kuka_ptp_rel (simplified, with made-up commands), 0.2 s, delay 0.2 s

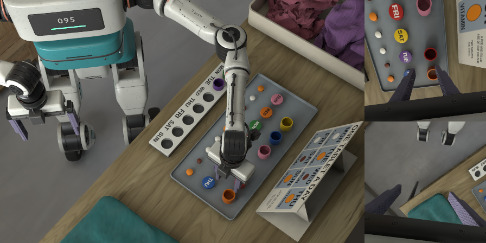R joints 121 16 -97 79 -62 98 -118, 465 -57 282, 0 0 -100, 0 100 0, 128. L joints 90 47 -94 57 93 -88 -34, 572 414 63, -1 -1 -100, 70 71 -2, 54. Torso joints 312. Base. Camera 1179 257 1562, -48 3 -88, 11 99 -3

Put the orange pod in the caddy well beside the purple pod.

L: PTP_REL {A1 -0.05, A2 -0.69, A3 0.10, A4 -1.35, A5 -0.03, A6 -0.09, A7 -0.66}
